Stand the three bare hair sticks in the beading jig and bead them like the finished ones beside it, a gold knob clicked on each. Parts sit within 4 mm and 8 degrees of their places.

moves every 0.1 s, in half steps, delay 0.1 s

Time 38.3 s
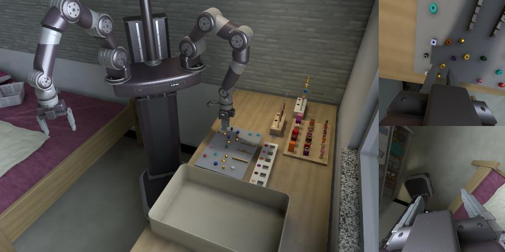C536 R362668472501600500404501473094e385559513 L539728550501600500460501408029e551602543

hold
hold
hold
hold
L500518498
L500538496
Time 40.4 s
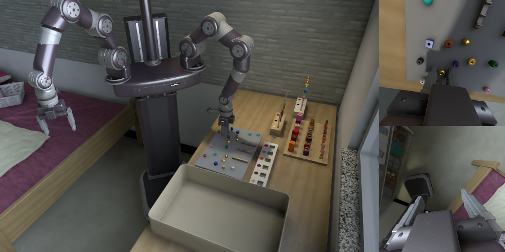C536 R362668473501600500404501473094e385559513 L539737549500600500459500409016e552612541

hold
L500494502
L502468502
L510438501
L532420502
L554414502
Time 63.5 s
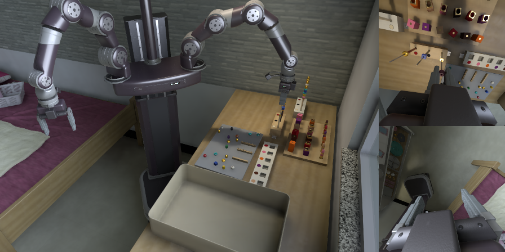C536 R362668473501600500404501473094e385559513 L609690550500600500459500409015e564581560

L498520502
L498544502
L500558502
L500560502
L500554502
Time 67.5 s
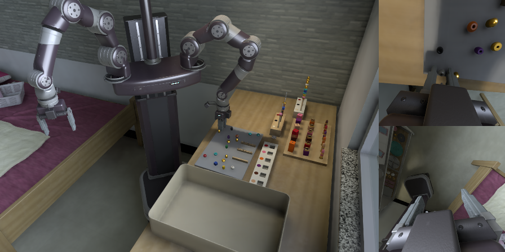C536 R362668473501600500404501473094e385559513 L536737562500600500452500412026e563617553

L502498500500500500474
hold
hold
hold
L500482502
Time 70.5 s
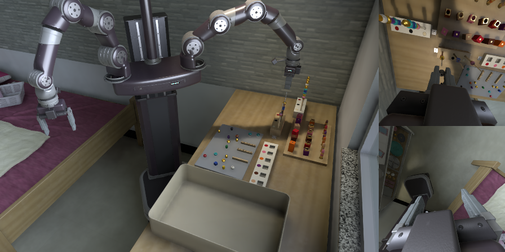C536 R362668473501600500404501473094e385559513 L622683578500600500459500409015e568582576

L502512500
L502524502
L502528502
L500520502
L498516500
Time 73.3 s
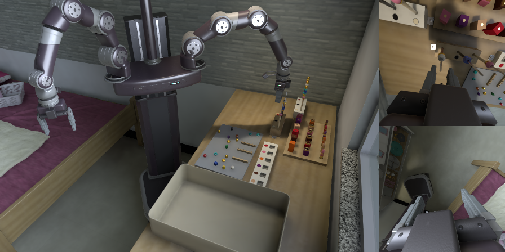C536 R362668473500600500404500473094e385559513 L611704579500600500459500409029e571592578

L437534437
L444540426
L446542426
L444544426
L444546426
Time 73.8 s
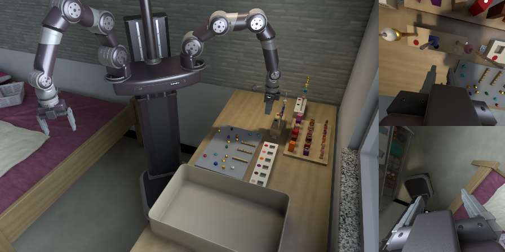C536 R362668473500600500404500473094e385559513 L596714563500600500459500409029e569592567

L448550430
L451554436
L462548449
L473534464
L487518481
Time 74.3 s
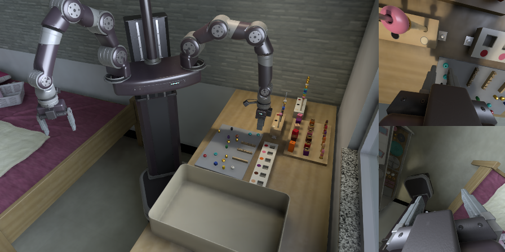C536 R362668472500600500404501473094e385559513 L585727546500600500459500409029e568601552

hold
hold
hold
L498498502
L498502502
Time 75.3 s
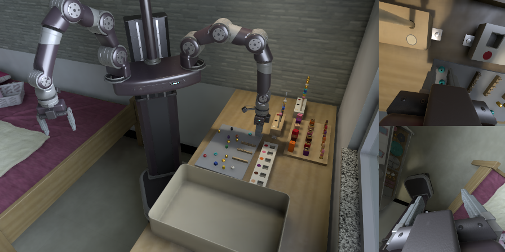C536 R362668473501600500404501473094e385559513 L583734544500600500459500409029e568609550

L498510500
L498502502
hold
L500498502500500500471
hold
hold
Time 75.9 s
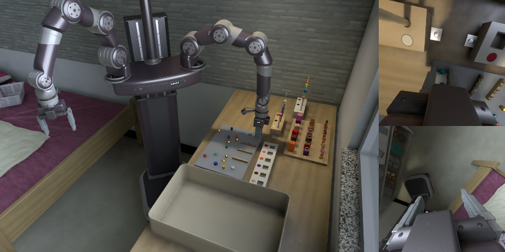C536 R362668473501600500404501473094e385559513 L583737544500600500459500409017e569612550

hold
L498494502
L500470502
L504440504
L509414507
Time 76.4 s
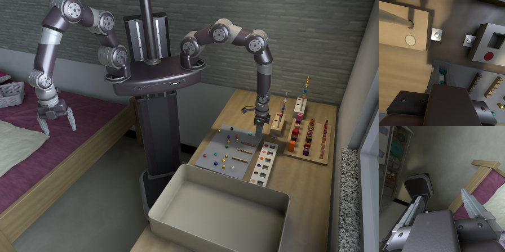C536 R362668472500600500404501473094e385559513 L584733544500600500459500409016e568610550

L515402509
L519394513
L523394514
L525394514
L525396514
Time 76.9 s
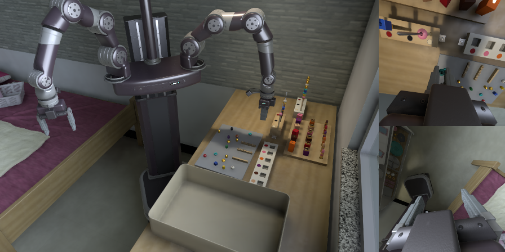C536 R362668473500600500404501473094e385559513 L588708547500600499459500409016e564588554

L529396518
L534402521
L554424530
L573450541
L588476547
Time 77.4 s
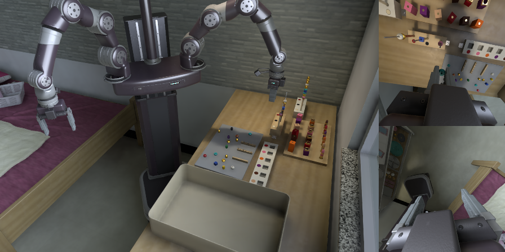C536 R362668473501600500404501473094e385559513 L598685553500600499459499409016e558572561

L590492549
L573500541
L552500530
L525500516
hold
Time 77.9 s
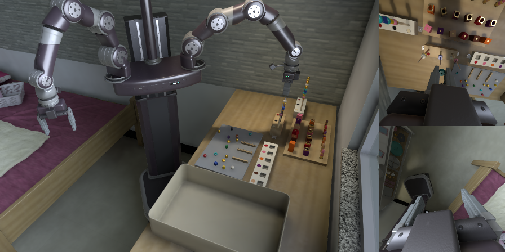C536 R363668473501600500404501474094e385559513 L617683563499600500459499409016e565579567

L500498500
hold
hold
L498512502
L498522502
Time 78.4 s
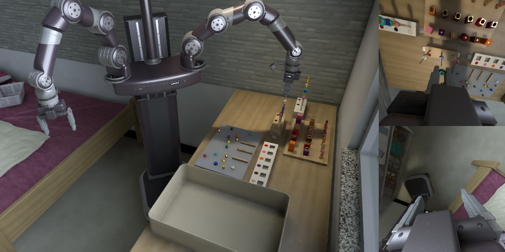C536 R362668473501600500404501473094e385559513 L617683563500600500459500409016e566580568

L498524502
L498518500
L498516500
L498514500
L498508502
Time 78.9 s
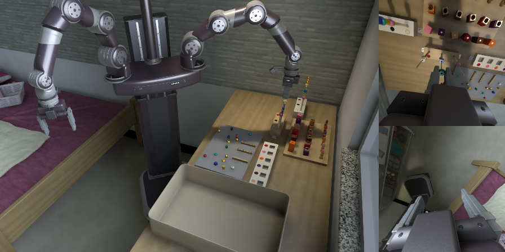C536 R362668473501600500404501473094e385559513 L617689563500600500459500409016e567583568

hold
hold
L498498500
L498502500
L494526502
L492552505
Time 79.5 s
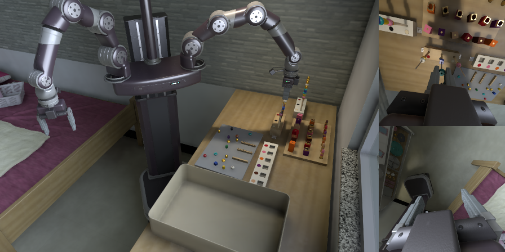C536 R362668473501600500404501473094e385559513 L617691563500600500459500409016e568584568

L490566505
L492556505500500498514
L494534502
L496510502
hold
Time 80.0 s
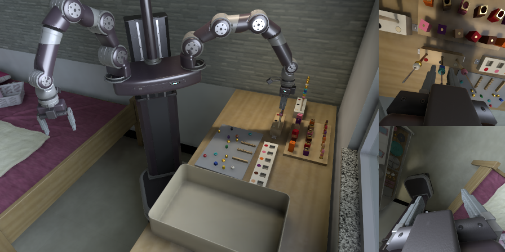C536 R363668473500600500404500473094e385559513 L616704564500600500459500409030e571593568

L492496503
L471490512
L445486520
L426490500
L415500468
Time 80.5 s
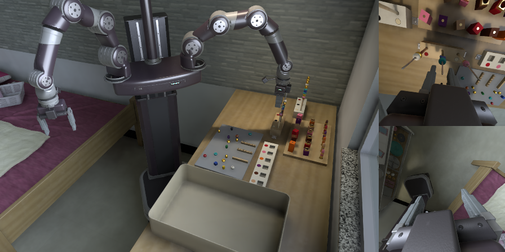C536 R363668473500600500404500473094e385559513 L608702566501600500459500409030e569589569

L417508438
L422514424500500502494
L428516419
L428518419
L428518421
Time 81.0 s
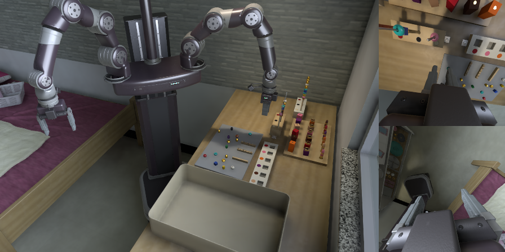C536 R362668472500600500404500473094e385559513 L588705548500600500459500409024e563584557

L428516421
L426518419
L428518419
L425518417
L427516417
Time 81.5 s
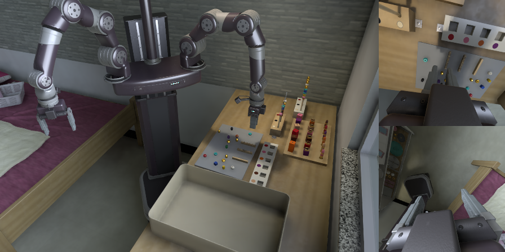C536 R362668473500600500404500473094e385559513 L570710527500600500459501409024e555586539

L430518419
L428518419
L425518417
L427518417
L430520419
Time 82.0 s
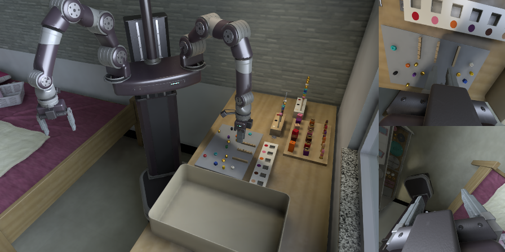C536 R362668472500600500404500473094e385559513 L552715506500600500459500409024e542590521

L430524419
L432536423
L439546430
L450546444
L465536461
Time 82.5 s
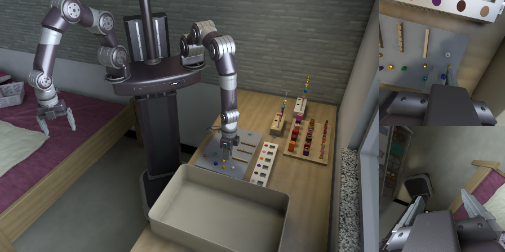C536 R362668472501600500404501473094e385559513 L535724487500600501459501409024e527600508

L482520479
L495508492
hold
hold
hold
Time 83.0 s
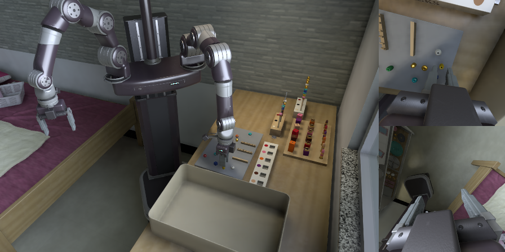C536 R362668473501600500404501474094e385559513 L531728483500600500459500409024e523605505

hold
L502498502
hold
hold
L502498502
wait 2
L500516504
L498534504
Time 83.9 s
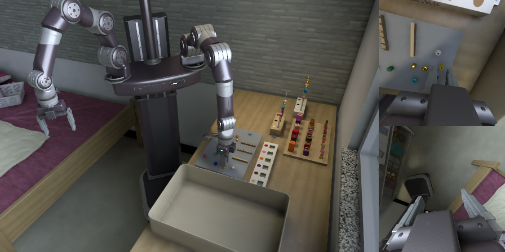C536 R362668472501600500404501473094e385559513 L532728483500600500459500409024e523605505

L498540504
L500532502
L500522502
L500510500
L500502502
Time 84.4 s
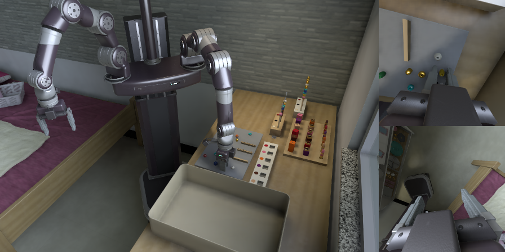C536 R362668472501600500404501473094e385559513 L531736483500600500459500409024e524613504

hold
L500498502500500500476
hold
hold
hold
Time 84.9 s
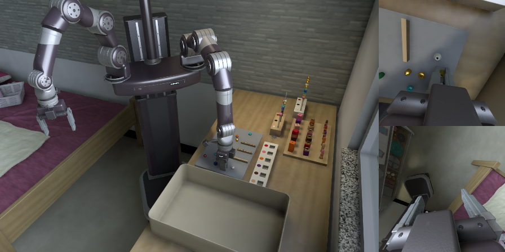C536 R362668472501600500404501473094e385559513 L531737483500600500459500409012e524614504

L502494502
L504468506
L511438511
L530422526
L552422544
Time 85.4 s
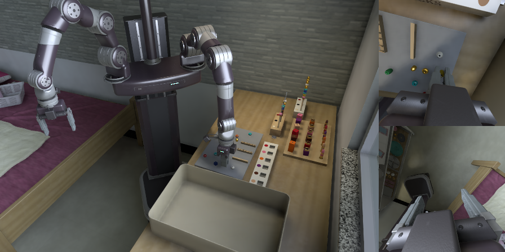C536 R362668472501600500404501473094e385559513 L533729484500600499459499409012e524608505

L569434559
L577444566
L583448568
L583448568
L581450568
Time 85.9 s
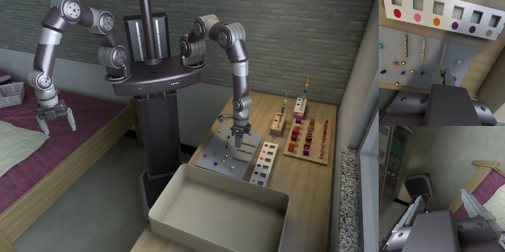C536 R362668472501600500404501474094e385559513 L551713499499600499459499409012e537591517

L580450570
L582450570
L581448568
L581448568
L582448570
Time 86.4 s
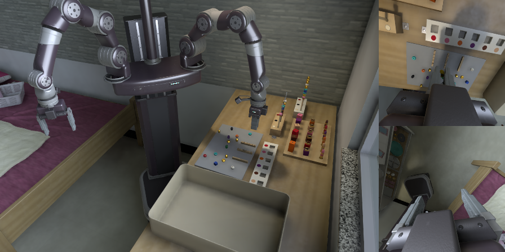C536 R362668473501600500404501474094e385559513 L572700516500600499459499409012e548581533

L582450570
L582450570
L584450570
L584454570
L586464570
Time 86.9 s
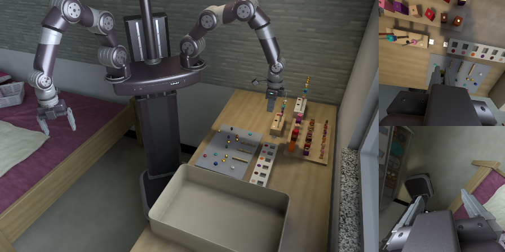C536 R362668473501600500404501473094e385559513 L592687534500600499459499409012e555574549

L586474572
L571486563
L554496548
L530500528
hold
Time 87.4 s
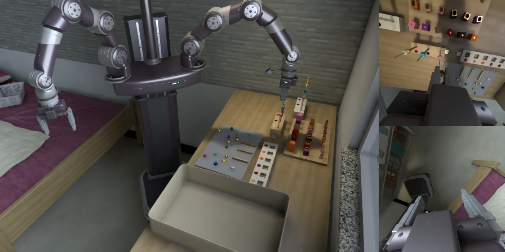C536 R362668473501600500404501473094e385559513 L610683549499600500459499409012e561577559

hold
hold
hold
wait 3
L496510500
L498522500
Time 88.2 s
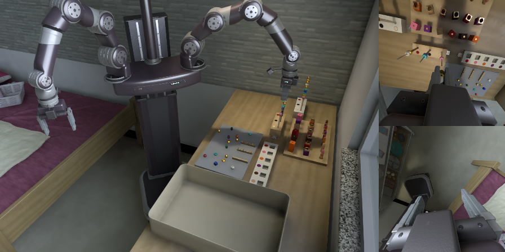C536 R362668473500600500404501473094e385559513 L610683549500600500459500409012e562577560

L498524500
L498520502
L498516502
L500512502
L500506500
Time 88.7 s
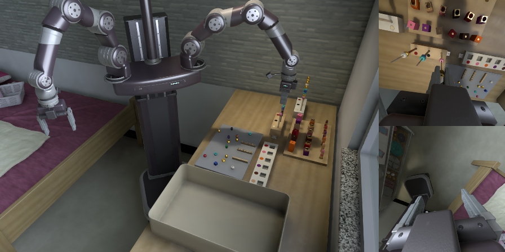C536 R362668473501600500404501473094e385559513 L610689549500600500459500409012e564581559

L498502500
hold
hold
hold
L498526502
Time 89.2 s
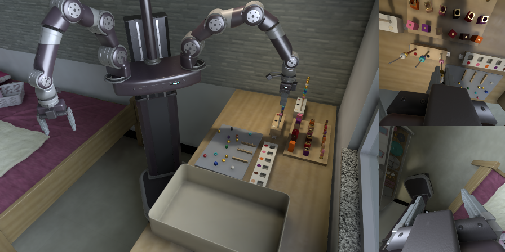C536 R362668473501600500404501473094e385559513 L610690549500600500459500409012e564582559

L498554504
L498566504
L498558502500500498514
L496534502
hold
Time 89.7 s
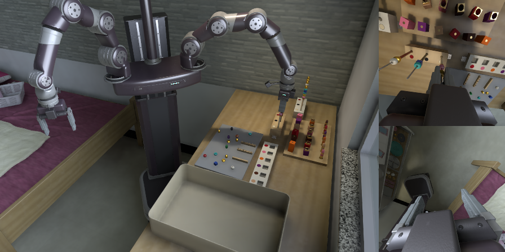C536 R362668473501600500404501473094e385559513 L610702549500600500459500409014e568590559

hold
L494496502
L471490514
L442486523
L414496509
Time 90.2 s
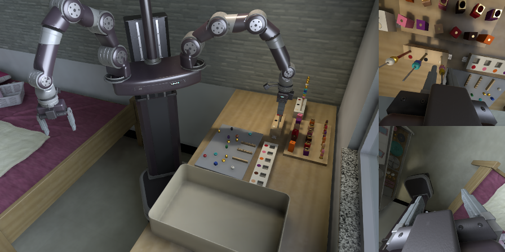C536 R362668473500600500404501473094e385559513 L608703550500600500459500409026e567590559

L399510486500500500497
L397522464
L400528453
L400532449
L400532449
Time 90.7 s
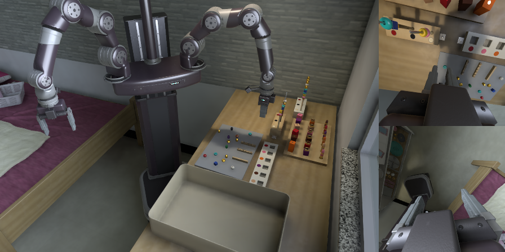C536 R362668473500600500404500474094e385559513 L584706545501600500459501409023e560584553

L400532449
L402532451
L400532451
L402536451
L408544453
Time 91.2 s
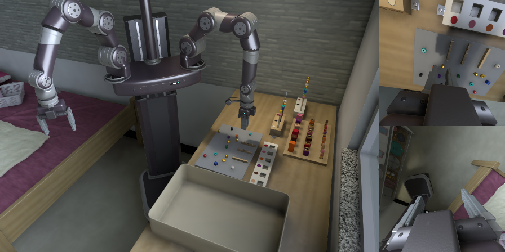C536 R362668473500600500404500473094e385559513 L559715532500600500459500409023e552589536

L416552454
L433548465
L452540476
L475524488
hold
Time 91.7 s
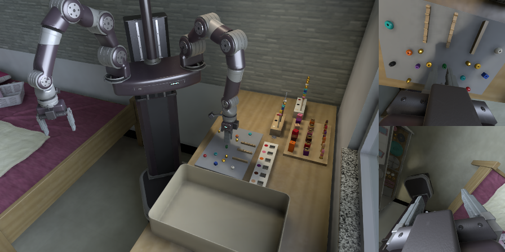C536 R362668472501600500404501473094e385559513 L539727521501600501459501409023e539600520

hold
hold
hold
hold
hold
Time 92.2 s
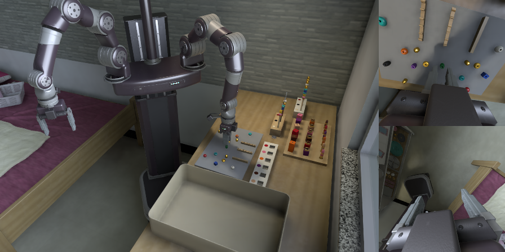C536 R362668472501600500404501474094e385559513 L538728521500600500459500409023e538601520

L502500502
hold
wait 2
L500516500
L500532498
L500538500
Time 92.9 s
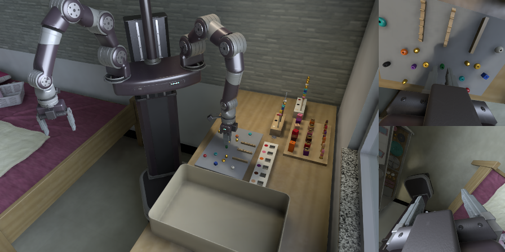C536 R362668473501600500404501473094e385559513 L539729521500600500459500409023e539603520

L500532502
L500522502
L500512502
hold
hold
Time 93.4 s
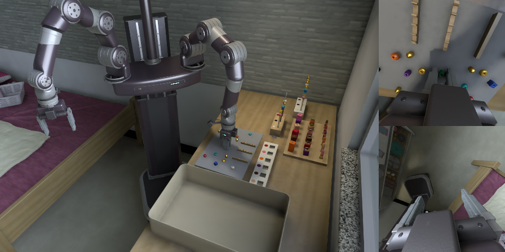C536 R362668472501600500404501473094e385559513 L539737520500600500459500409023e539610518

L500498502500500500477
hold
hold
hold
L500494502
L502466504
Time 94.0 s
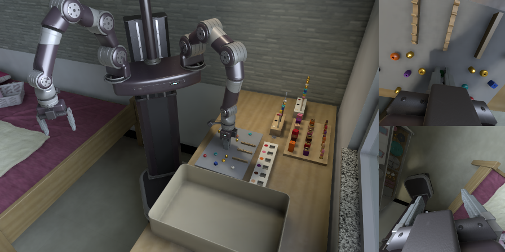C536 R362668472501600500404501473094e385559513 L539737520500600500459500409012e539610518

L511436507
L532420522
L553420538
L572428551
L581438556
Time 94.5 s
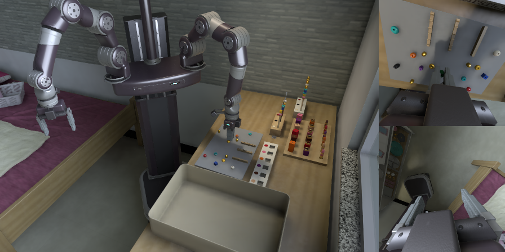C536 R362668472501600500404501473094e385559513 L545722524500600499459500409012e543595526

Re500502500 L583442556e550448570
L583444556
L583444558
L583444560
L587440560
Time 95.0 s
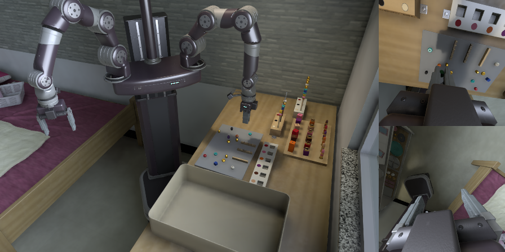C536 R362668472501600500404501473094e385559513 L565707539500600500459500409012e554581544

L587440560
L587442558
L585442558
L587442558
L587446560
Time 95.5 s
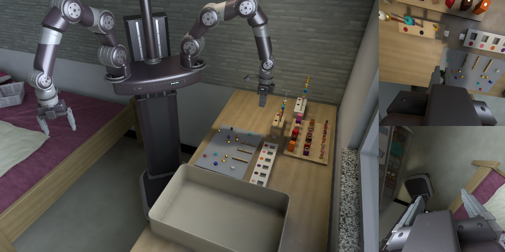C536 R362668473501600500404501473094e385559513 L587692553500600500459500409012e557573561

L591458561
L593472563
L595486565
L593496563
L576500552
